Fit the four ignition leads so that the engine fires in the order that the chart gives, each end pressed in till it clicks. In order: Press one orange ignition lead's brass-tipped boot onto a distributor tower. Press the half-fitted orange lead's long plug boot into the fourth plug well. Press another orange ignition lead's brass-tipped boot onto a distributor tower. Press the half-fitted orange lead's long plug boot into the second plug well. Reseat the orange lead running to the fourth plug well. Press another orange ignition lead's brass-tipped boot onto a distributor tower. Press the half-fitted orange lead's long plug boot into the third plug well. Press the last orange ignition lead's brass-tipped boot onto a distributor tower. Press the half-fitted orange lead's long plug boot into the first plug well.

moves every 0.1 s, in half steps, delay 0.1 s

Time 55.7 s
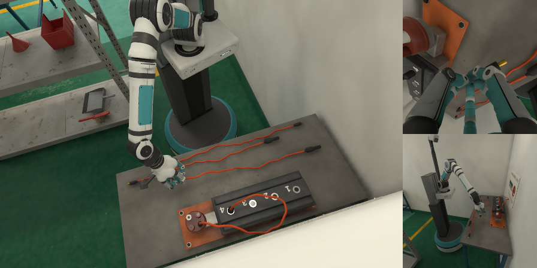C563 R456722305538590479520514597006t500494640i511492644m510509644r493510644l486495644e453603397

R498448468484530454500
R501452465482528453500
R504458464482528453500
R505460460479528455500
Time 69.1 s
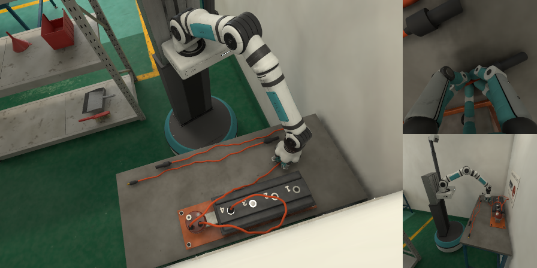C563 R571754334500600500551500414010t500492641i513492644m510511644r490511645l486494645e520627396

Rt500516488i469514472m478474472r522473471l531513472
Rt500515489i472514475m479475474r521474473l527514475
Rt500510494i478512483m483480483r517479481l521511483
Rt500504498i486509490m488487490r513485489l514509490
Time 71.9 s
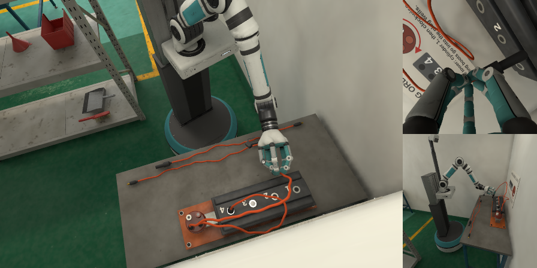C563 R549699302511519402599499511008t500493641i510493644m509511644r489511645l491494643e507602408

R501514444474492495500
R500506469487496496500
R496500491
Rt500515488i471513473m480473474r523472471l528513474
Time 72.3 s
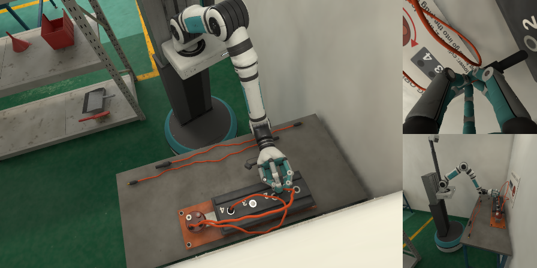C563 R550701289518500402598499518008t500493641i510493644m509511644r489511645l491494643e509615397

Rt500510493i477511481m484479482r519478479l522511482
Rt500505497i484509488m488485489r514484487l515508489
Rt500503499i487508491m490487491r513486489l512508491
hold
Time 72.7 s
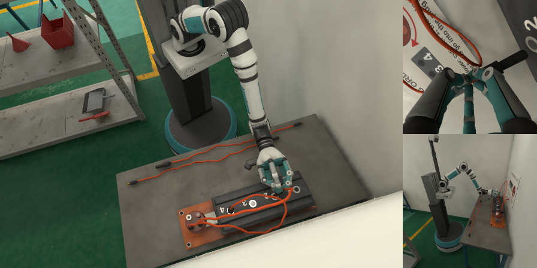C563 R550701289518500402598499518008t500493641i510493644m509511644r489511646l490494644e509615397

Ri486509490
Rt500504498m489486490l513508491
Rr514485488
R496504499498500501500
R496508499495500503500
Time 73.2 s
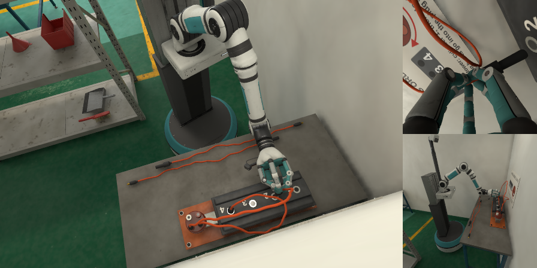C563 R550701289518499402598500518009t500493641i510492644m509511644r489511646l490493644e509615396

R496510501
R496508501498500501500
R496508501
R498506501
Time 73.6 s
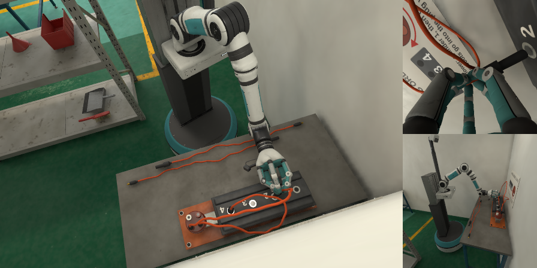C563 R550704289518497402598502518009t500493641i510492644m509511644r489511646l490493644e510618395

R498504501
R498506501
R498508501
R498508501
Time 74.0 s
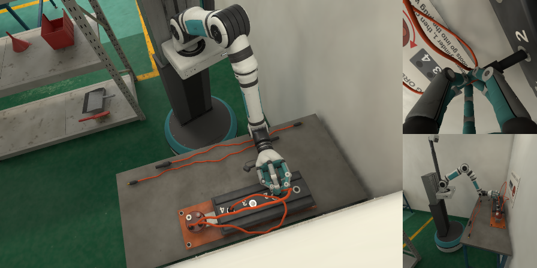C563 R550705289518497402598502518009t500493641i510492644m509511644r489511646l490493644e510619394

R498506501
hold
hold
R498510499
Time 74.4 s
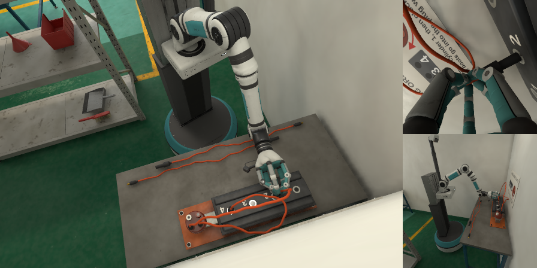C563 R550707289518497402598502518009t500493641i510492644m509511644r489511646l490493644e510620394

R498522499
R498526501
R497530503t500507496i482510486m487483487r516482484l517510487
R498530501t500510493i478512482m485480483r519479480l521511483
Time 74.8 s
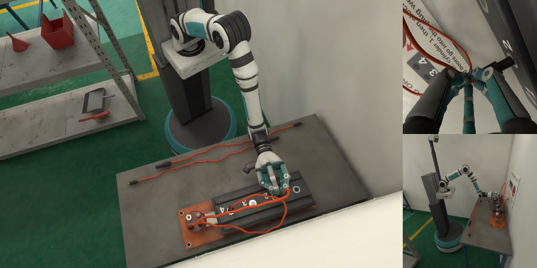C563 R550711289518497402598502518009t500493641i510492645m509511644r488511646l490493644e512624392

R498536501t500513491i475513478m483477479r521476476l524512479
R498540501t500515489i472514474m481474475r523473472l527513475
R495538503t500517487i469515471m479472472r525471469l530514472
R497528503t500518486i468515469m478471470r525470467l531515470
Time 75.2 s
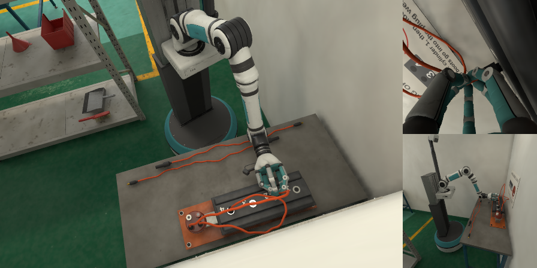C563 R550716289518496402598502518008t500493641i510492644m508511644r488511646l490493644e513628390

R497522503
R497514503m479471470
R497506503
R498498501
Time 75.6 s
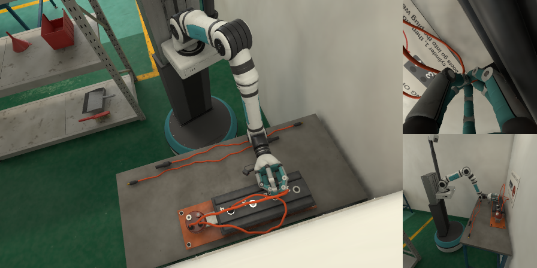C563 R550716289518496402598502518008t500493641i510492644m508511644r489511646l490493644e513628390

R497494503
R497494503
hold
hold
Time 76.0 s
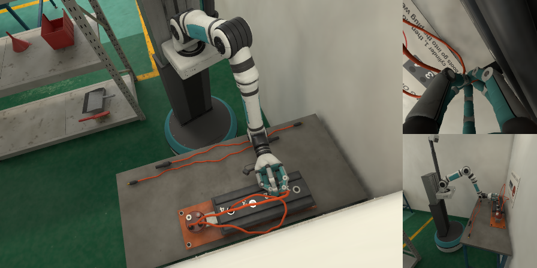C563 R550715289518497402598502518008t500493641i510493644m508511644r489511646l490494644e512626391

hold
Rt500515489i471513473m480473474r523472471l528514474
Rt500504497i484509487m489485488r515484485l515509488
Rt500491504i503503499m500500499r504500498l497502500
Rt500486506i510500502m504506503r499506501l490500503
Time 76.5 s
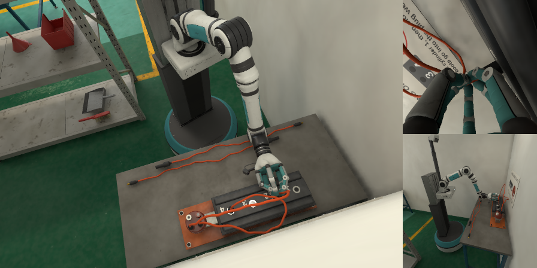C563 R550715289518497402598502518009t500493641i510492645m508511644r488511646l490493644e512626391

Rt500484507i511500502m505507503r499507501l488500503
Rt500488505i510501502m504506502l489501502
Rt500496501i509502502m502503501l492501502
R498500499t500501500i508503502m500501500r499500500l494501501
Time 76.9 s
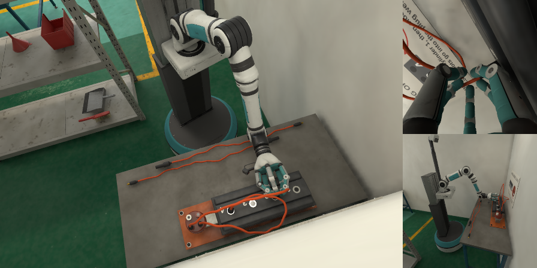C563 R549714289518497402598502518028t500478647i517491645m513518647r488518647l479493646e512626391

Rt500501500i508503503m499499500r500499500l497501501
Ri509503503
Ri509503503l503500500
hold
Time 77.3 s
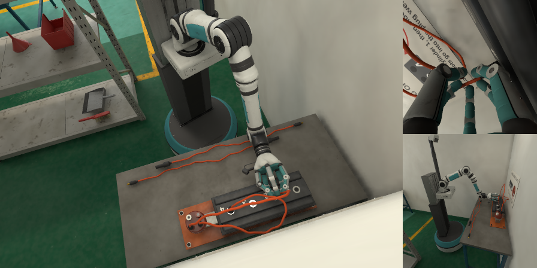C563 R549714289518497402598502518027t500479647i518492646m512518647r487517647l476494647e512626391

Ri509504503l504500499
Ri510504503
R498502508502498501500t500498500i512503503m501501500r499502500l500499500
R494500529505498504500t500495500i516502503m504504500r497504500l496498500
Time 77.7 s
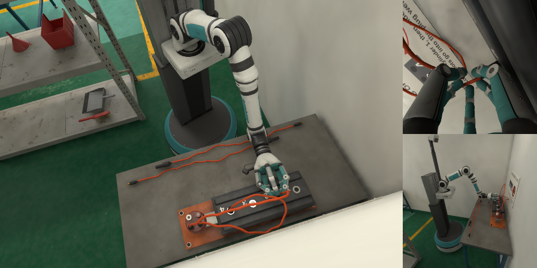C563 R549714289518497402598502518026t500479647i519493646m512517647r487517647l479494647e512626391

R483494553509498505500t500493500i518502502m504505500r496505500l494498500
R468482570511498505500
R448472569511502505500i501498499
R422466549509508505500i493497498
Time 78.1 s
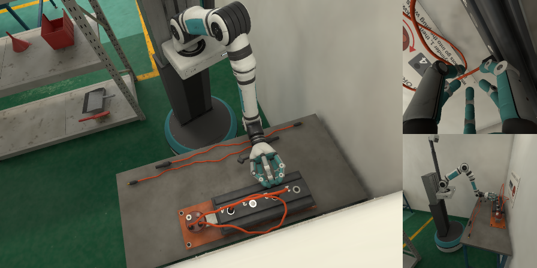C563 R545712301520505402598505520038t500472647i536495649m516522647r484522647l474492647e510617396

R404466525507514504500i491497498
R398470503504516501500
R396474486502518501500
R397478474500520500500
